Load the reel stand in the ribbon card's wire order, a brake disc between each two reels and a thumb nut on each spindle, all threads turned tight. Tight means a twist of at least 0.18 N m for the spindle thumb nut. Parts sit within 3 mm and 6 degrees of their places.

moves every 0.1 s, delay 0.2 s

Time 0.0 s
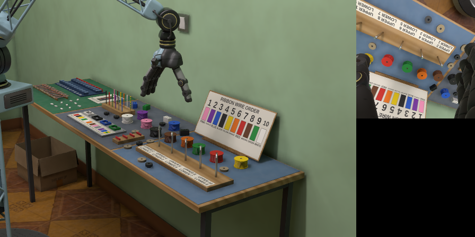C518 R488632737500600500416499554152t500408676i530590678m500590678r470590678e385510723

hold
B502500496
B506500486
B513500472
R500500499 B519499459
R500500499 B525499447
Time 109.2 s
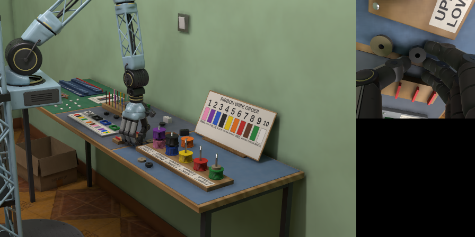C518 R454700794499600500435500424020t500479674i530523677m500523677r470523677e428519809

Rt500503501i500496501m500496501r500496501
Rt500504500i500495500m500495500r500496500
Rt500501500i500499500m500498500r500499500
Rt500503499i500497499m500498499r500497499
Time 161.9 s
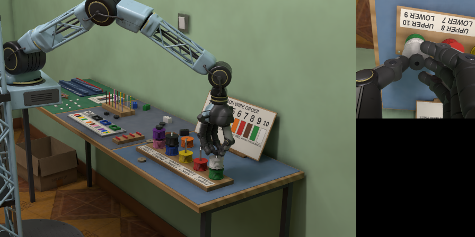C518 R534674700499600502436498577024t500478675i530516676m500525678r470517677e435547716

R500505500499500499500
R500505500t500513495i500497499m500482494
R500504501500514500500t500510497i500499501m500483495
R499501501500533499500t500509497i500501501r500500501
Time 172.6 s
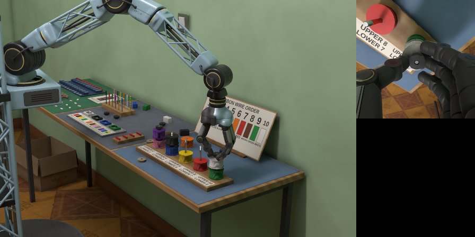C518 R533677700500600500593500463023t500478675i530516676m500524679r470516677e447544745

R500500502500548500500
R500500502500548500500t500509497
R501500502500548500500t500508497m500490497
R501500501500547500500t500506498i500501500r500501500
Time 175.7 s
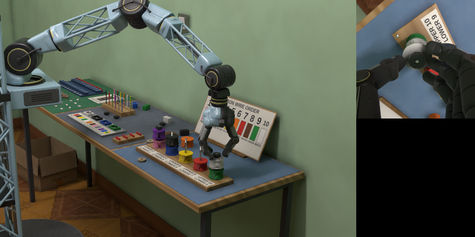C518 R534677701500600500400500494040t500469676i530526677m500533678r470526678e458557772

R499499499500454500500i500501500m500494500r500501500
R499499499500455500500i500501500e495492487
R500499500500454500500
R500499500500453500500
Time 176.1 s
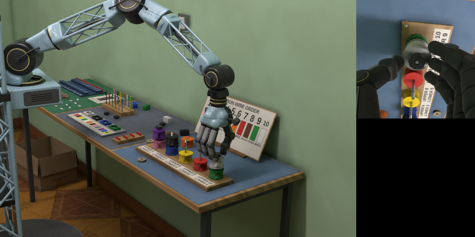C518 R534677701500600500426500433040t500468676i530528678m500532678r470529678e455552766

R500499499500453500500
R500499499500453500500
R499500500500452500500
R499500500500452500500
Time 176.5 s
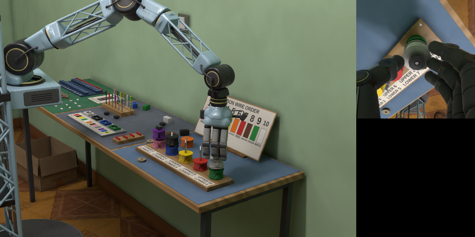C518 R534676701500600500485500401038t500468676i530529678m500530678r470529678e453549760

R500499500500453500500
R500499500500453500500
R499499500500452500500
R499500500500451500500
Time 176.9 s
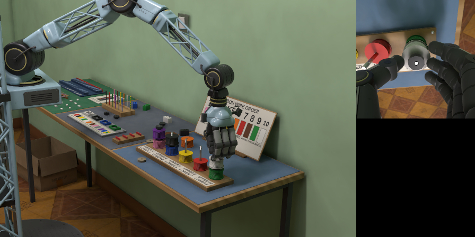C518 R534676701500600500552500415038t500468676i530529678m500530678r470529678e450546753

R500500499500451500500
R500500499500451500500
R500499500500450500500
R500499500500450500500
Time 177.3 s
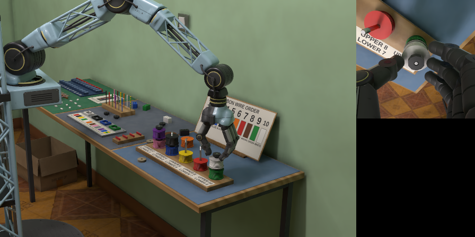C518 R534676701500600500592500461038t500468676i530529678m500530678r470529678e447544745

R500499499500451500500
R500500499500451500500
R500500500500451500500
R500500500500451500500
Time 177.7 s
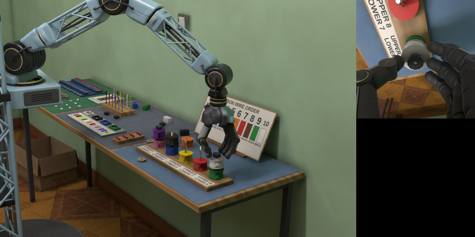C518 R534676700500600500591500540038t500468676i530529678m500530678r470529678e443543737

R500500500500451500500
R500500500500450500500
R500500500500450500500
R500500500500451500500
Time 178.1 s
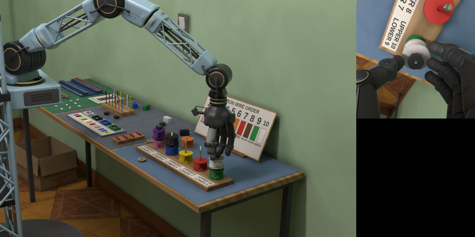C518 R534676700500600500550500587038t500468676i530529678m500530678r470529678e440544729

R500500500500452500500
R500500500500452500500
R500500500499461500500
R500500500500480500500
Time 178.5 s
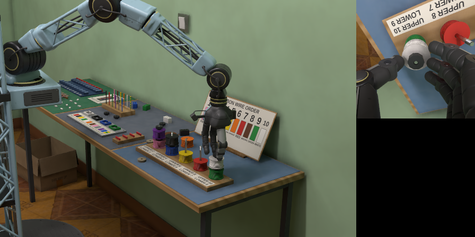C518 R534676700500600500471500596038t500468676i530529678m500530678r470529678e437546721

hold
R500500500500500500500
hold
Rt500504500i500497500m500497500r500497500
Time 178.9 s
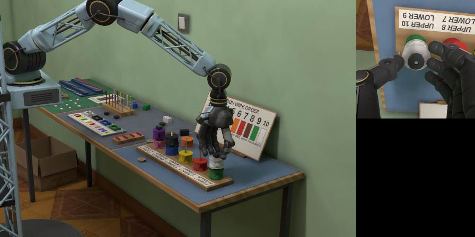C518 R534676700500600500440500580038t500468676i530529678m500530678r470529678e436547718

R501501500t500507500i500493500m500493500r500493500
R502502500500501500500t500505500i500495500m500490500r500495500
Rt500505500i500495500m500495500r500495500
Rt500505500i500495500m500500499r500495500
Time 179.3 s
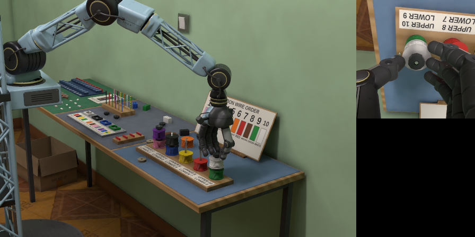C518 R534676700500600500440500580033t500471676i530527678m500527678r470527678e436547718

Rt500503499i500499500m500498499r500499500
R501500500500509500500t500510496i500496498m500493498r500495498
R500500500500528500500t500518493i500492497m500487497r500492497
R500500499500543499500t500520491i500490496m500485495r500490496
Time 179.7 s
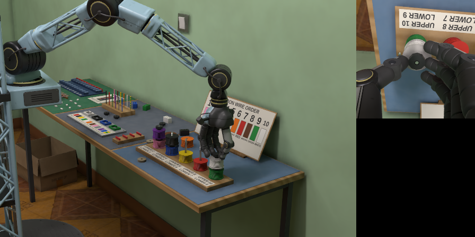C518 R535677700500600500440500580026t500476676i530521678m500525678r470521678e437548718

R499499499500548500500t500520491i500492497m500484495r500492497
R499500500500549500500t500520491i500494498m500482495r500494498
R499500501500550500500t500518493i500497500r500497500
R499499501500550500500t500516493i500499500m500482495r500499500
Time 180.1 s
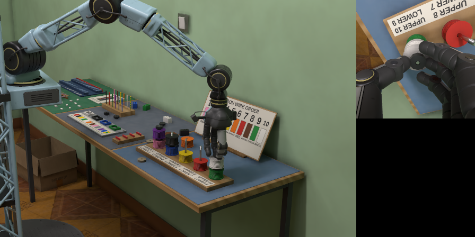C518 R534677699500600500489500599022t500480674i530512674m500525678r470512674e439546723

R500500501499549500500t500514495i500501501m500485496r500501501
R500500501499549500500t500512495i500503501m500485496r500502501
R500500501499550500500t500510497i500504502m500487497r500504502
R500500501500550500500t500509496
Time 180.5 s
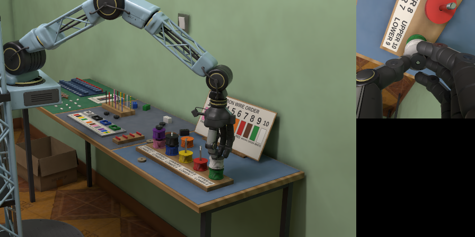C518 R534677699500600501557499582022t500480674i530510674m500526678r470510674e441545730

R500500501500550500500t500508497i500503501m500488497r500503501
R500500501500550500500t500508497m500489497r500502500
R499500501500550500500t500508497r500502500
R499500501500549500500i500501500
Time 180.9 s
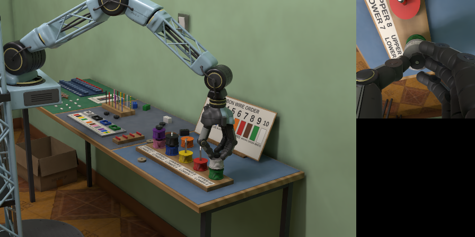C518 R533677700500600501595500532022t500479675i530513676m500525679r470513676e444544738

R500500502500549501500t500509497m500489497
R500500502500550501500t500510497m500488497
R500501502500549500500t500511496i500499500r500499500
R500501501500548500500m500487497r500498500
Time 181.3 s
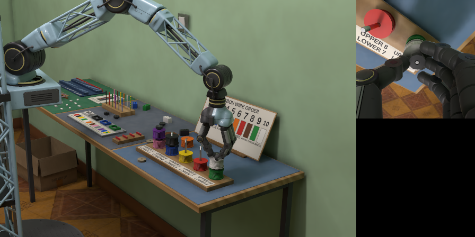C518 R533677700500600500588500453023t500478675i530515676m500524679r470515676e447544746

R500501501500548500500
R500501501500548501500m500488496
R500501501500548501500t500510497m500488497
R500501501501547500500t500509497m500489497r500501500
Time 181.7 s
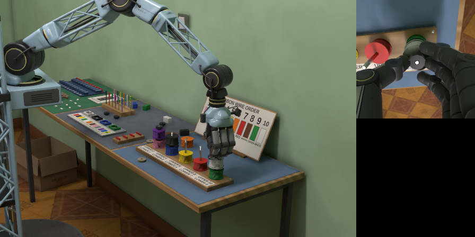C518 R533677701501600500536500407022t500479675i530514676m500524679r470514676e450546754

R500501501501547500500t500508497i500501500
R500501501501548500500r500502501
R501502501500547500500t500507498i500502501m500490497e508511517
R501502501500546500500
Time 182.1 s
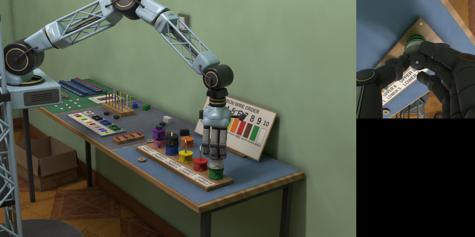C518 R533677701500600500468500405023t500479676i530514676m500524679r470514676e453549761

R501502501501546500500
R501501501501546500500t500507498
R500502500501546500500t500506498r500501500
R500502500500546500500
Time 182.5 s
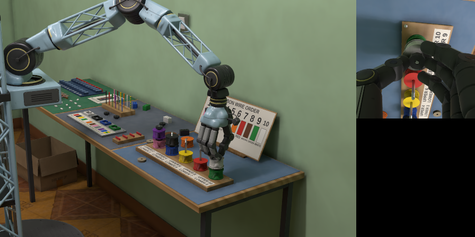C518 R534677701500600499420500439023t500478676i530516677m500524679r470515677e456553768

R500502500500546500500t500505498i500501500m500491498
R500502500500538500500t500506498e505512512
R500502501501521500500
R500502501501507500500t500507498i500499500m500490498
